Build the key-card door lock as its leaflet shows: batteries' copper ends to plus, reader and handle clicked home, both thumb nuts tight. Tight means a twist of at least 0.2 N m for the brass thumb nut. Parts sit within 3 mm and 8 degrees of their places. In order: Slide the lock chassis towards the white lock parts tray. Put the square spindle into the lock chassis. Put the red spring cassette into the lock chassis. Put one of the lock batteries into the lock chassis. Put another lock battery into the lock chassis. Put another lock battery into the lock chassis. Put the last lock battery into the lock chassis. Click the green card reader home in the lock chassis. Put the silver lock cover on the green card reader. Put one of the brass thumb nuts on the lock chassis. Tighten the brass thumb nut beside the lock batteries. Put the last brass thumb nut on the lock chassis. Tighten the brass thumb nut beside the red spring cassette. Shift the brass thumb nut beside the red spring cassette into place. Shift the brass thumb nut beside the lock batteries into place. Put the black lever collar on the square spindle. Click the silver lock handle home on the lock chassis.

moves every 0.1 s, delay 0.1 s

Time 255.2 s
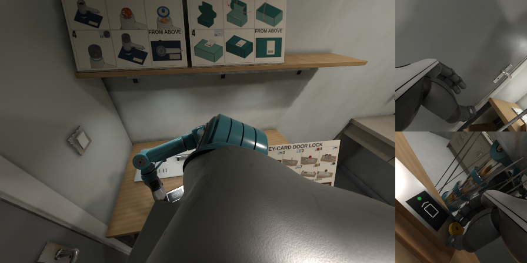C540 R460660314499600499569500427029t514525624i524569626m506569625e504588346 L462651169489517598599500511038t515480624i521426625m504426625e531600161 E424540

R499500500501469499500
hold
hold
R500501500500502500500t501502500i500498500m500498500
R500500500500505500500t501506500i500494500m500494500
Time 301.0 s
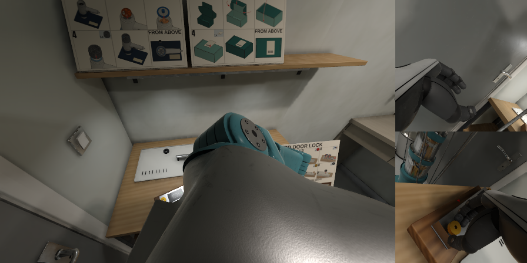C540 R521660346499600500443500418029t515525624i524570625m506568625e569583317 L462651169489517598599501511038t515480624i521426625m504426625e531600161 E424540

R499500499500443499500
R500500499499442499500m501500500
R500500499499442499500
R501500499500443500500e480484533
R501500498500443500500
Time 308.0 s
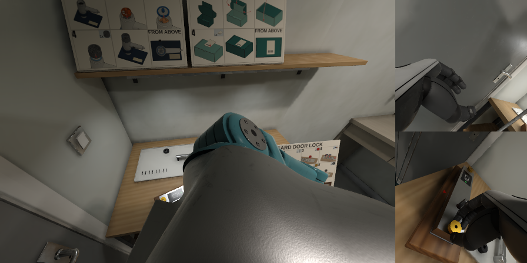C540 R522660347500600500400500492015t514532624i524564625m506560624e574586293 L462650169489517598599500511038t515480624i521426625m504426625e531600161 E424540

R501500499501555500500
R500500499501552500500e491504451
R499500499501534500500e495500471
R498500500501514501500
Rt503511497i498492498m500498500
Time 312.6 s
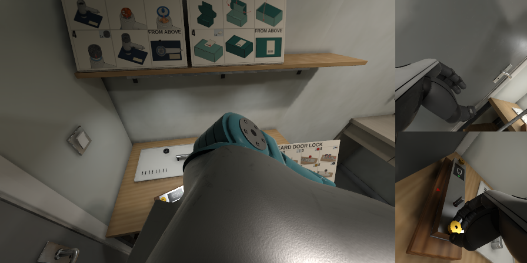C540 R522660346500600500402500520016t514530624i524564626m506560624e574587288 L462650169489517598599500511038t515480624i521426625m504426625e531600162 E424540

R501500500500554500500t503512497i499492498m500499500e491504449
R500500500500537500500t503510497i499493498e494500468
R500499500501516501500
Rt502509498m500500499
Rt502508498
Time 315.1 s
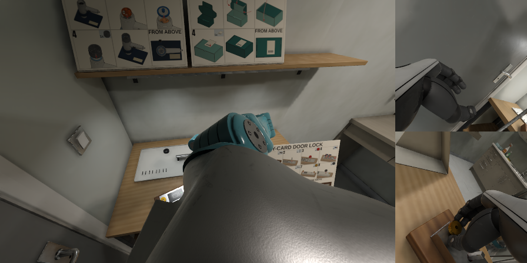C540 R521660345500600499576500435030t515525624i524570626m506569625e554572343 L463650169489517598599500511038t515480624i521426625m504426625e531600161 E424540

hold
hold
R500500500500502500500t500502500i500497500m500498500
R500500500500505500500t500505500i500494500m500495500
R500500500500512500500i500494500m500495500
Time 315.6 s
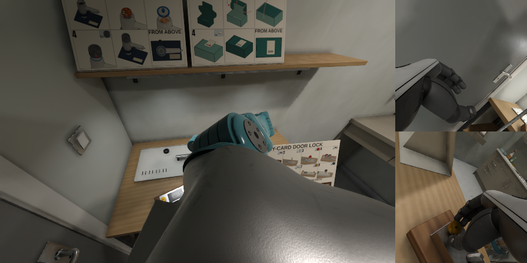C540 R521660345500600499574500433026t515526624i524567626m506567626e555573343 L463650169489517598599500511038t515480624i521426625m504426625e531600161 E424540

R500500500500520500500t500505500i500495500m500496500
R499500501500535500500t500502499i500498499m500499499
R499500502500549500500t501506498i499496498m500498498
R499500502500556500500t501509497i499494498m500497498
R500500502500556500500t501510497i499493498m500496498
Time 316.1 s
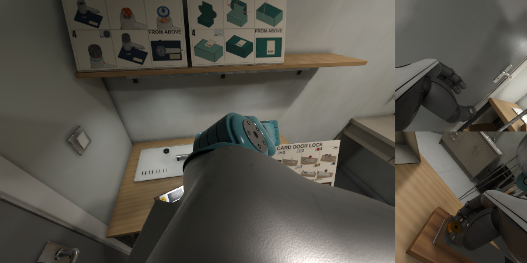C540 R520660345500600499505499400018t515531623i524565625m506562624e561577334 L462650169489517598599501511038t515480624i521426625m504426625e531600161 E424540

R500500501500556500500t502511497i499492498m500496499
R501500501500557500500
R501500501500557500500t502512497i498491498m500496499
R501500501501556500500t503513497
R501500501501556500500
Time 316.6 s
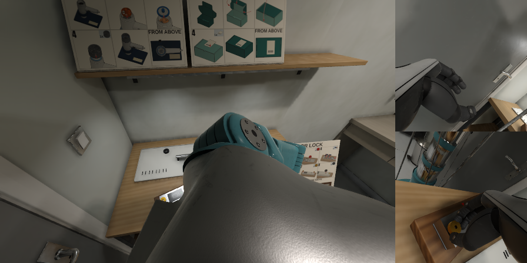C540 R521660346500600500423500436016t514531624i524564626m506560624e572583312 L462650169489517598599501511038t515480624i521426625m504426625e531600161 E424540

R501500500500556500500i499491497m500496499e508512439
R501500500500556501500t502512497m500497500
R501500500501556500500t502509498i499492498m500498500
R501501499501556500500i499494498
R501501499500553500500t503508498m500499499e491504450
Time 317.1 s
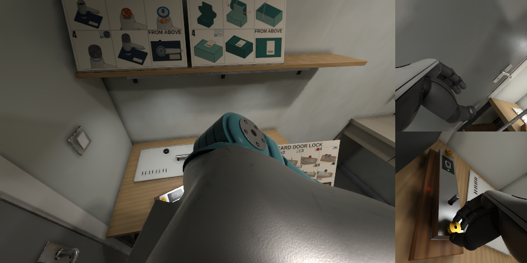C540 R522660347500600500405500531016t514531624i524564626m506560624e573588281 L462651169489517598599500511038t515480624i521426625m504426625e531600162 E424540

R500500499500534501500t503506498i499495498m500500499e495500471
R499500500500513501500t503505499i499495499
R499500500
R499500500500500500500t503508498
hold
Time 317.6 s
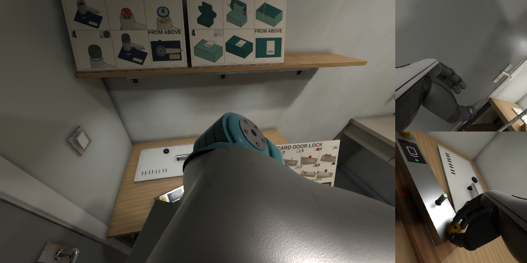C540 R522660346500600500419500559017t515530624i524563626m506561624e572588274 L462651169489517598599501511038t515480624i521426625m504426625e531600161 E424540

Rt503509498i498494499m500499500
R499500500500496500500t501505499i499497499e507494508
R499499500500488500500t500501500i500499500m500499500e514487520
R499499500500475500500t500499500i501501500m500501500
R499500500500458500500t500498500i500502500m500502500e514484549
R499500501500447500500t500498500i500503500m500503500e503496552
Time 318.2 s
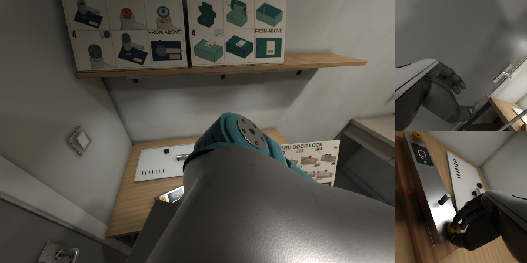C540 R522660346500600501407500536019t515528624i525564626m506561624e578582287 L462651169489517598599500511038t515480624i521426625m504426625e531600161 E424540

R498500501500443500500t500497500i500503500m500504500e488513544
R497499500500442500500t500497500i500503500m500504500e483514544
R498499499499442500500m500504501
R499500500499442499500m500503501
R499501500500442499500m500503501
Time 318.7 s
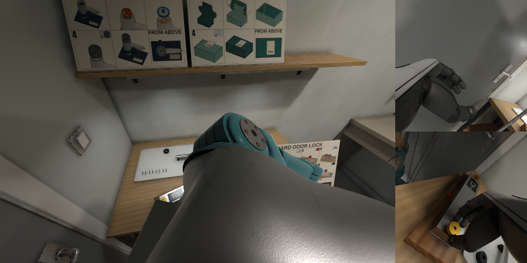C540 R521660346499600500421499439028t515525624i524569626m506566624e571584312 L462651169489517598599500511038t515480624i521426625m504426625e531600161 E424540

R500500499500442499500
R500500498500443499500
R500500498500443499500i499500499
R500500499500443499500
R500500499500443500500e479483534
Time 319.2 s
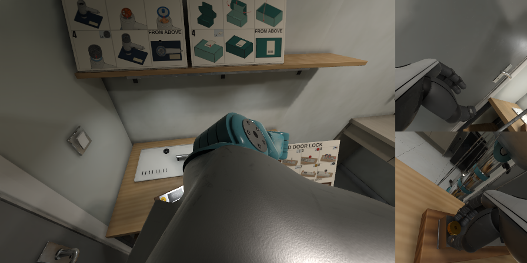C540 R521660345500600500513500401029t515525624i524569625m506569625e561578334 L462651169489517598599500511038t515480624i521426625m504426625e531600161 E424540

R501500499500443500500
R501500499500453500500
R500500499500475500500
hold
Rm500501500
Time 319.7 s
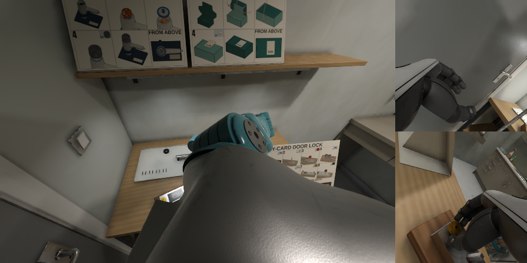C540 R521660345500600500577500436029t515524624i523569625m506569625e554573343 L463651169489517598599500511038t515480624i521426625m504426625e531600161 E424540

hold
Rt500503500i500499500m500498500
R500500500500502500500t500505500i500496500m500496500
R500500500500504500500t500505500
R500501500500511500500t500504500i500496500m500496500
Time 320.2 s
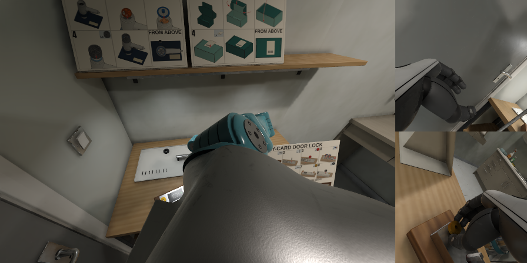C540 R521660345500600500574500432022t515529624i524566625m506566625e554573343 L462651169489517598599500511038t515480624i521426625m504426625e531600161 E424540

R500501500500519500500t500501500i500501500m500499500
R500500501500534500500t501505499i500499500m500499500
R499500501500548500500t502510497i499496499m500497499
R499500502500555500500t502513496i499493498m500495498
R501500501500556500500t502513496i499493498m500495498
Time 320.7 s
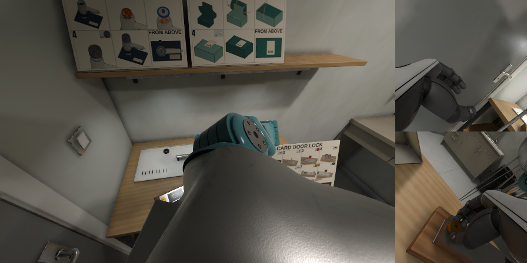C540 R520660346500600500508500400016t514533623i524566625m506562624e561577334 L462651169489518598599500511038t515480624i521426625m504426625e531600161 E424540

R501500501500556500500
R501500501500557500500t503513496i499492498m500496498
R501500501500557501500
R501500500500557501500m500496499
R501499500500557500500
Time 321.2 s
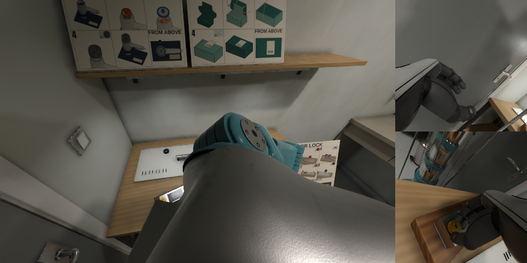C540 R521661346500600500425500434015t514533623i524565625m506561623e571583312 L462651169489518598599501511038t515480624i521426625m504426625e531600161 E424540

R501499500500556500500e509512440
R501500499501556500500
R501500499501557500500
R501500499501556500500
R500500499501554500500e491505448
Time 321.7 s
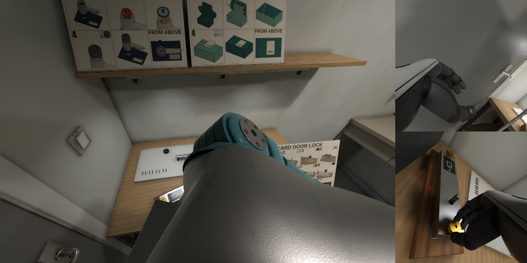C540 R522661346501600500404501529015t513533623i524565625m506560624e573588282 L462651169489518598599500511038t515480624i521426625m504426625e531600161 E424540

R499499499501537501500e494501467
Rt506512497i498492498
hold
hold
hold
Rt505507499i499495499m500499500e502498502
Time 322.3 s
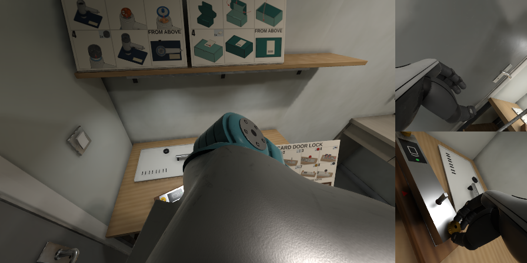C540 R522660346500600500419500558014t512533623i524565625m506559624e572588274 L462650169489517598599500511038t515480624i521426625m504426625e531600161 E424540

R498501500t501501500i500499500m500500499e504496504
R499500500t500499500i500501500m500501500e505494505
R499498500t500499500i500502500m500502500e506494505
R499492500t501499500i500503500m500503501e506493502
R500485500t501498500i500503500m500503501
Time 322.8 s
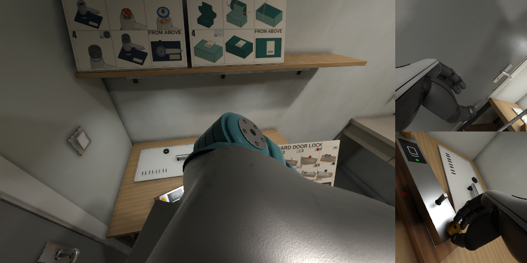C540 R522660346500600500419500558019t511530624i524566625m506561624e574585276 L462651169489517598599501511038t515480624i521426625m504426625e531600161 E424540

R501476503t502495500i500504500m500507501
R502471509t502494500i500502500m500507501e506493503
R503465519t502495500e507493512
R504464527t502498500e508492521
R503469525m500502500
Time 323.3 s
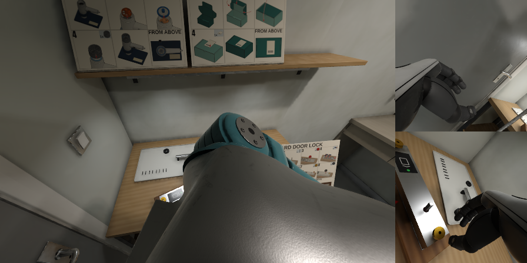C540 R523643353500600501419499558030t514524624i524570625m506569625e578581280 L463651169489517598599500511038t515480624i521426625m504426625e531600162 E424540

R503478519500501500500m500501500e503497515
R502488510e499502507
R500495504
hold
hold
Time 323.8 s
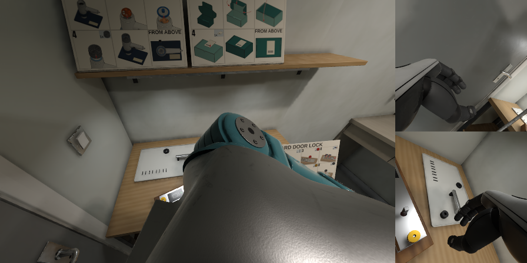C540 R524637358500600500419500559031t514524624i524570625m506570625e579580284 L462651169489517598599500511038t515480624i521426625m504426625e531600161 E424540

hold
hold
hold
R501501500
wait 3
Rt501498501i500502501
Rt500491502i498511502m499492496
Rt500479502i496523502m499481479
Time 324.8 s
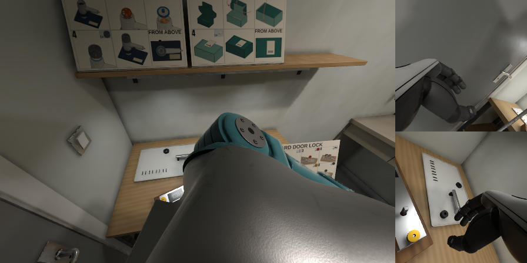C540 R524637359500600501419499559034t515522625i524573626m506568624e579580284 L462651169489517598599500511038t515480624i521426625m504426625e531600161 E424540

Rt500471499i495528499m499474460
Rt501472497i495525496m500483457
Ri498515497m501493470
Ri496507498m501500487
Rt500497499m501500495
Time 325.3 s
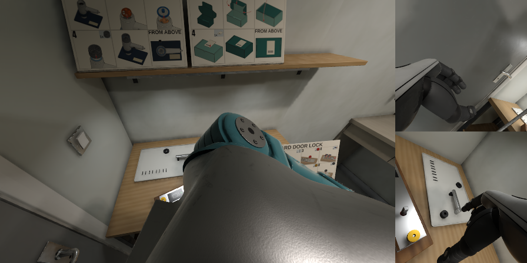C540 R524637359500600501419499559071t515489623i518606624m506544576e579580284 L462651169489517598599500511038t515480624i521426625m504426625e531600161 E424540

hold
R501500506498498501500t500510501i499495501e499502509
R502499516494494503500t500515501i500490501e496506523
R503501522490489506500t500516501i500485501e491512535
R502504521486485508500t500513500i500486500e487513544
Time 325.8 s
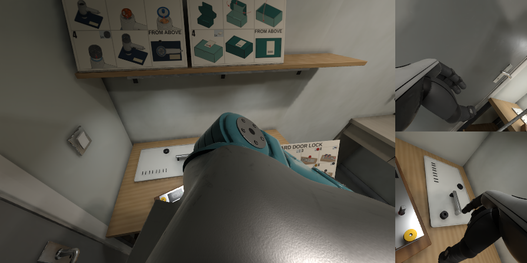C540 R525638364496600493415500552053t516501624i516595625m507544574e577583292 L462651169489517598599500511038t515480624i521426625m504426625e531600161 E424540

R500508513483483509500t500513500i500487500e486509546
R497513501482482508500t500515500i500487500
R496518489481482507500t500514500i500487500
R495522479481482505500t500501500i500499500
R495521477483485503500t500503500i500496500m500500499
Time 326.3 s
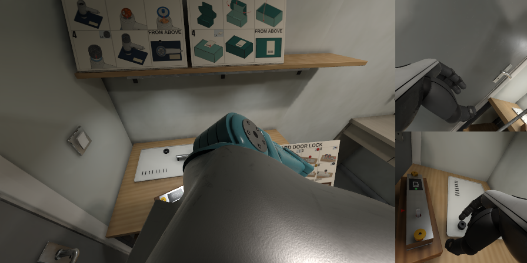C540 R523646359491589455402500519028t516518624i515578625m507544574e569586312 L462651169489517598599500511038t515480624i521426625m504426625e531600161 E424540

R496517479487488502500t500498500m500499500
R497511486492492501500t500503500i500495500
R498505493t500503500i500496500m500500501
Rt500505499i500496499m500500499
Rt500501500i500499500m500501500
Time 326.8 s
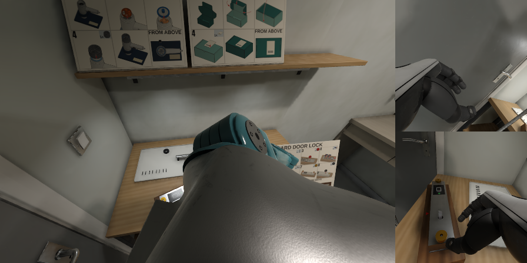C540 R522650354494584446401500510023t516521624i516573625m507543574e565588316 L462651169489517598599500511038t515480624i521426625m504426625e531600161 E424540

Rt500503500i500497500
R500502499t500500501i500500501m500500501
R500509492499501500500t500504500i500496500m499500500
R500517485t500499500i500501500
R500520485
R499519489t499498500
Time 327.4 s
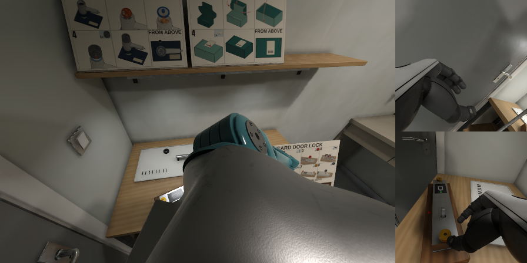C540 R522655349494584445401500511020t516522624i516571625m506544574e565590313 L462651169489517598599500511038t515480624i521426625m504426625e531600161 E424540

R499517492
R499516493m501500500
R499510495
hold
Ri499500500
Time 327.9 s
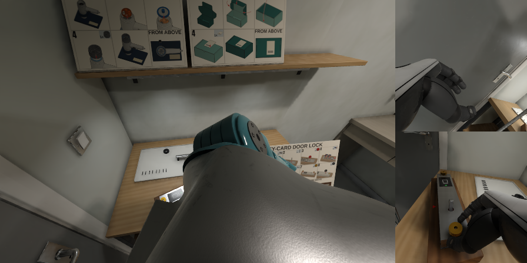C540 R521661347494584445401500511021t515522624i516572625m506544574e563593312 L462651169489517598599500511038t515480624i521426625m504426625e531600161 E424540

R501501500500500499500
hold
Rt500505500i499496500
Ri500496500
Rt500505500
Rt500505500i500495500
Rt500504500
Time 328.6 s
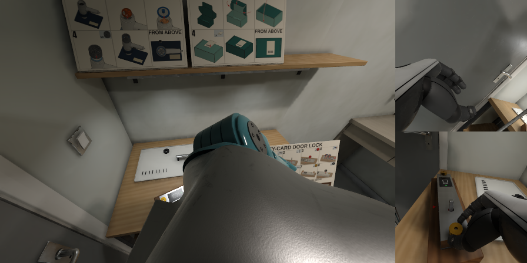C540 R521661347494584446401500511015t515527625i516570625m507544574e563593312 L462651169489517598599500511038t515480624i521426625m504426625e531600161 E424540

Rt500499500i500495500
Rt500499500i500495500
Ri500494500
Ri500494500
Ri500493500
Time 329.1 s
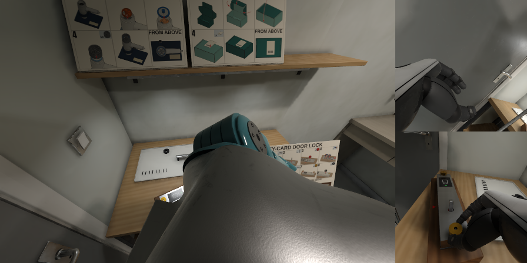C540 R521661347494584446401500511014t515526625i516565626m507544574e564593312 L463651169489517598599500511038t515480624i521426625m504426625e531600162 E424540

Ri500493500
Ri500492499
Rt501509498i501490497
Rt503524492i504477490m500500497
Rt504537485i507466482
Rt504538483i507463479m500500497
